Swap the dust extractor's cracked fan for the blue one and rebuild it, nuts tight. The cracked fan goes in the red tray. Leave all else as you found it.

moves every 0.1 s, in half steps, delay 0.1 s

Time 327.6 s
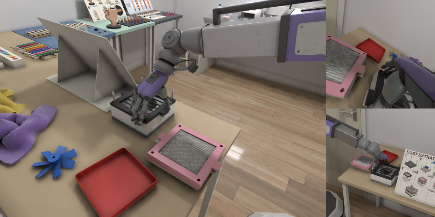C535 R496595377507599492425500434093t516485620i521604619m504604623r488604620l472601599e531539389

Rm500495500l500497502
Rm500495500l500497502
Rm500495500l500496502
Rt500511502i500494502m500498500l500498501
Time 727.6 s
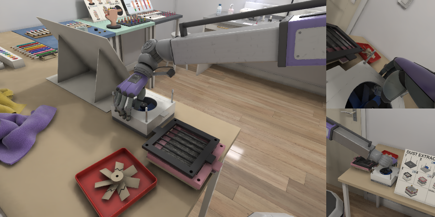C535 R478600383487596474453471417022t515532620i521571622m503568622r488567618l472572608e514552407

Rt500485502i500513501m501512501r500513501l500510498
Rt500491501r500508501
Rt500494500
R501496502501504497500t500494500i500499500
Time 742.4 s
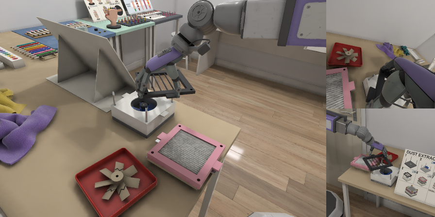C535 R499575376502600491401501490091t516493623i521598621m504600623r488605619l472594603e547521374

R498498504499468498500
R499498503497480499500
Rt499553493m500476500
hold
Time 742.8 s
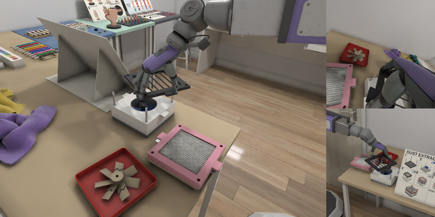C535 R498575377504600491405501468091t516493623i521598621m504600623r488605619l472594603e543521380

hold
R499496503503486501500
R498496504503472501500
R497498502500466500500
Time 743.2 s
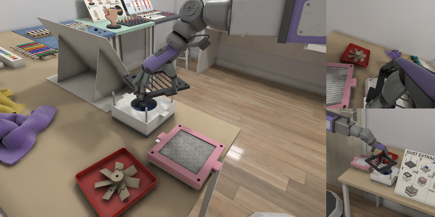C535 R498575377504600492407501464091t516493623i521598621m504600623r488605619l472594603e542521381

R497498502500464500500
R497498502500466500500
R499498503500468500500
R499500503500474500500
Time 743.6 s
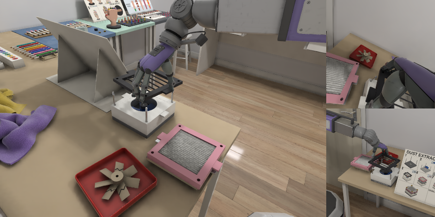C535 R497575378506600493421501439091t516493623i521598621m504600623r488605619l472594603e534521387

R499502503500482500500
R500504500500490500500
hold
R502500499500498500500
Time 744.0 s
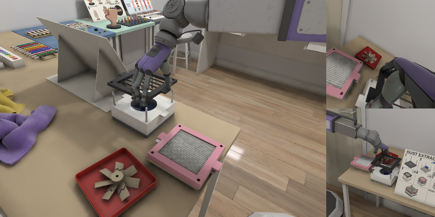C535 R497575378507600494428501430091t516493623i521598621m504600623r488605619l472594603e532522389

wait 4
Rt498552493i499471502
hold
hold
R503506501
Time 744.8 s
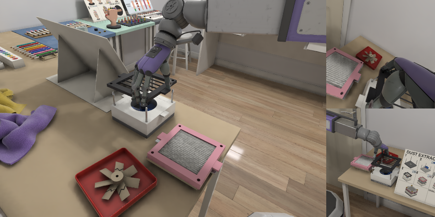C535 R497576378507600494429501430091t515493623i520598621m504600623r488605619l472594603e531523389

R504514502501502502500
R504522502504502502500
R503524501504502502500
R503522501
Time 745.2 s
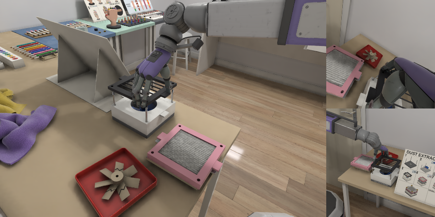C535 R497580378506600495428501430091t515493623i520598621m504600623r488605619l472594603e532525389

R503518501
R503512501
R503506501
R503502501
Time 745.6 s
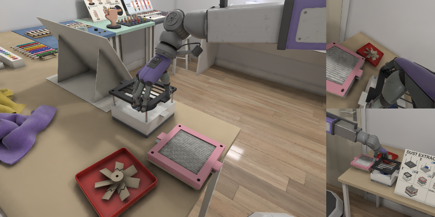C535 R497584378506600495428501431091t515493623i520598621m504600623r488605619l472594603e532529389

hold
R502498499
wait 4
R503500501
R503502501
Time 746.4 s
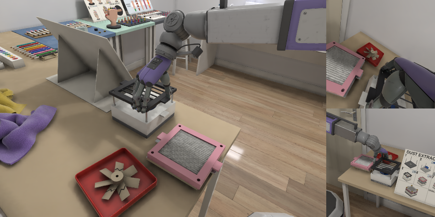C535 R497584378506600496428501431091t515493623i520598621m504600623r488605619l472594603e532529389

R502506499
R502506499
R503506501
R503504501
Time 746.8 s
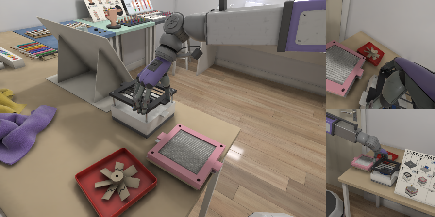C535 R497586378506600496428501431091t515493623i520598621m504600623r488605619l472594603e532530389

hold
hold
hold
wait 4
R500502500i500470502m501475499
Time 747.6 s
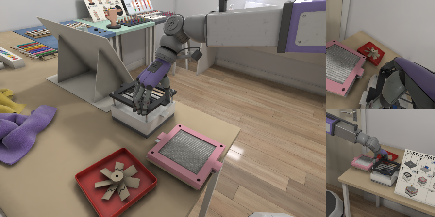C535 R497586378506600496428501431091t515493623i520598621m504600623r488605619l472594603e532531389

R500508500498500501500
R503518501497500499500
R503528501498500497500
R501530502498500497500
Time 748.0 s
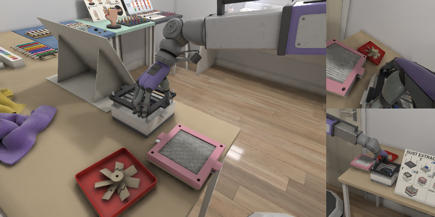C535 R497589378507600494428501431091t515493623i521598621m504600623r488605619l472594603e532533389

R501526502498500497500
R501518502498500497500
R501516502
hold
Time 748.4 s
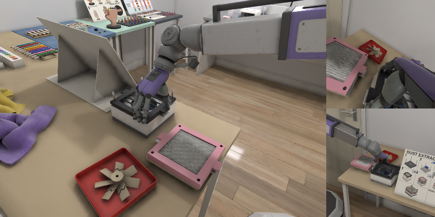C535 R497593378509599493428501431091t515492623i522597621m503599623r488604619l472594603e530538390

Rm502477500
hold
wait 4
R502506503496500498500t498528501i499486503m501488501r501496501
R502502503t500499500i499500500m499500500r500499500
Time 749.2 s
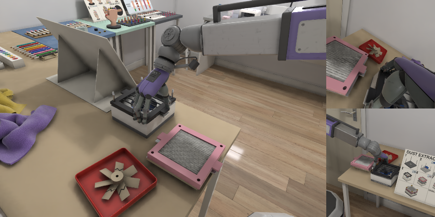C535 R497594378508599493428501431091t515492623i521597621m504599623r488604619l472594603e531538390

Ri500501500m500501500r500501500
R501500506r500500501l500501500
R501496506t500501500i499500499m501501500r500501500l500502499
R500492504t500500499i499500499m500501500r500502499
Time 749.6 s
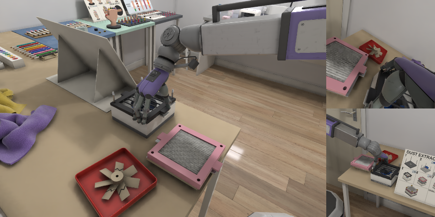C535 R497593378509599492428501430093t516490622i523601620m503601623r488606619l472594602e530538390

R502486503t500496497i498504497m500505499r500500499l500504498
R502478503t504490494i498513492m500512495r500509495l501505497
R502472503t499487493i498516489m500514493r500511493l500514491
R501472502t497492496i500510494r500509494l500512492
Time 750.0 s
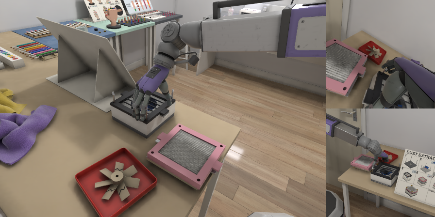C535 R497590378509599492428501430093t518483619i521609615m504609621r488611617l472599600e530536390

R502478499t497497499i500503499
R502484499l500505496
hold
R503496501
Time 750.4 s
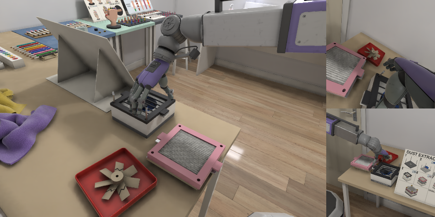C535 R497586378509599492428501431093t515478616i521615612m503617616r488617612l472611592e530532390

hold
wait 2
R500486500t500502500i500498501m501498501r500499501l500499501
R502472499500502500500
R503458501500510500500
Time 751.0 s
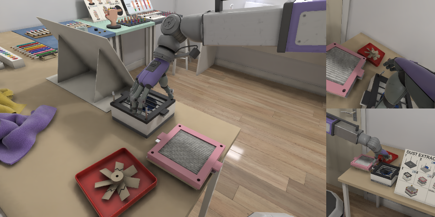C535 R497585378509599492428501431093t515478616i521615612m504616616r488617612l472612591e530531390

R504452500500524500500
R506458499500550500500
R510474496500574500500
R510488496500590500500
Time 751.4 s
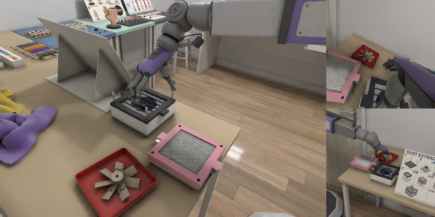C535 R497576378507599490412501452093t515480616i521613613m504615617r488616613l472611592e539522384

R511496495500600500500
R511500495501604502500
R511500495501604502500
R510498494501600502500
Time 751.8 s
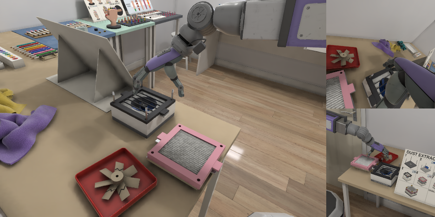C535 R499575377500599487401502514093t515480616i521613613m504615617r488616613l472611592e548522371

R509498492503598501500
R507500493503600501500
R506500494503602501500
R507498496504604500500
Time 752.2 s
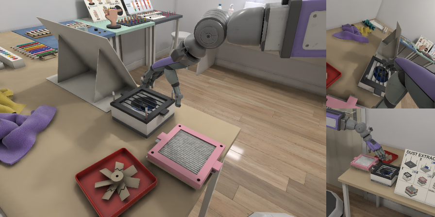C535 R500576376491599489436502577093t515480616i521613613m504615617r488616613l472611592e549522353

R509498495504604500500
R507498493504604500500
R507500493502604499500
R509502492501600497500
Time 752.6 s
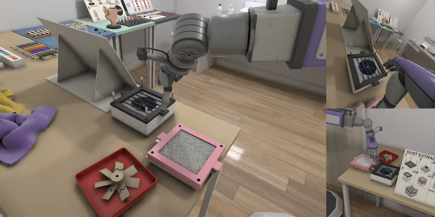C535 R502575374485599502516501599093t515480616i521613613m504615617r488616613l472611592e530522340

R514506489501594497500
R526518482501572497500
R538536474501550497500
R540548473499526498500
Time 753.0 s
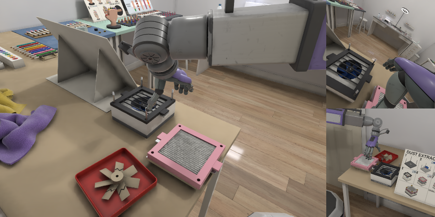C535 R505577372488599509566501575093t515480616i521613613m504615617r488616613l472611592e520524340

R533550477499510498500
R522536486
R510520494
R503508501
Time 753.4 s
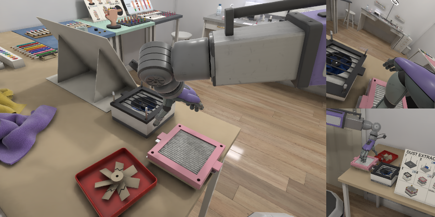C535 R511587367490599511575500567093t515480616i521613613m504615617r488616613l472611592e522532337

R501502502
hold
hold
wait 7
R501512502
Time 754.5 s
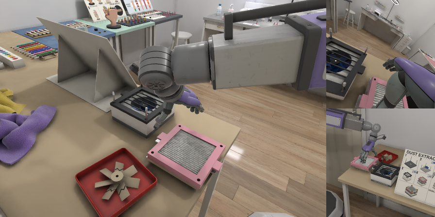C535 R512588367491599511575500567093t515480616i521613613m504615617r488616613l472611592e522533337

R501526502
R501542502
R503552501500498500500
R503550501
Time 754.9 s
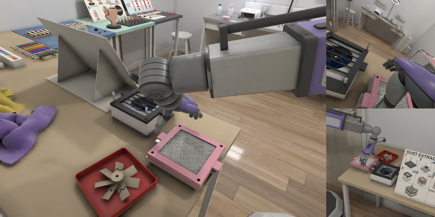C535 R511595367491599511574500567093t515480616i521613613m504615617r488616613l472611592e522538337

R503540501
R503524501
R503514501
Rt501500500
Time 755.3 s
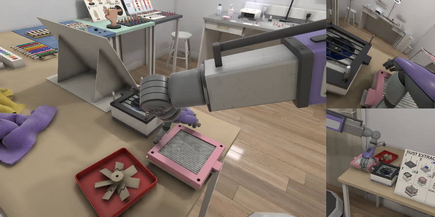C535 R512603367491599511574500567093t515480616i521613613m504615617r488616613l472611592e522545337

hold
hold
Rt499502501i500497502m500497502r500496502l500497502
Rt499505502i500495503m500495503r500495503l500496503
Rt499505503l500495503
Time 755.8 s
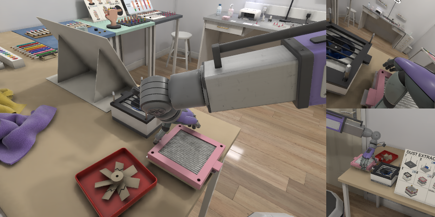C535 R512603367491599511574500567093t516480617i521612614m504613618r488614614l472609593e522546337

Ri500495503m500495503r500497502l500495504
Ri500496503m500496503r500496502l500496503
Ri500495503m500495503r500496503l500496503
Rt500503501i500495502m500495501r500496502l500496503
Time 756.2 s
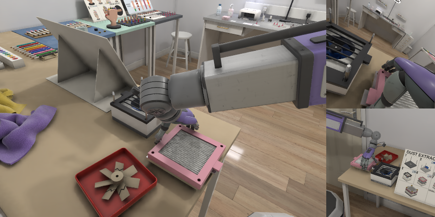C535 R511603367491599511574500567093t515485619i521606618m504607622r488609617l472604597e522546337

Rt500504502i500495502m500494501r500496502
Rt500505502i500496501m499495500r500493501l500497502
Rt499505502m499495500r499500500l500497502
Rt499500500m500496500r500501500l500497502
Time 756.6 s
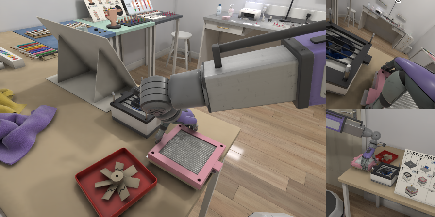C535 R512603367491599511574500567093t516487621i521600620m504601623r488605619l472599600e522546337

Ri501501500m500495500l500497502
Rm501500500r500501500l500496502
Rm500501500l500496502
Ri500499500m500501500l500496502
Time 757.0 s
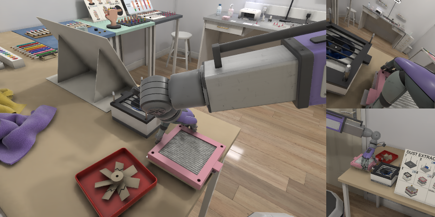C535 R512603367491599511574500567093t515486621i522601620m504600623r487608619l472595602e522546337

Ri500496501l500496502
Ri500497501l500496502
Ri500501500l500496502
Rl500496502
Ri500499500l500496502
Ri500496501l500496502
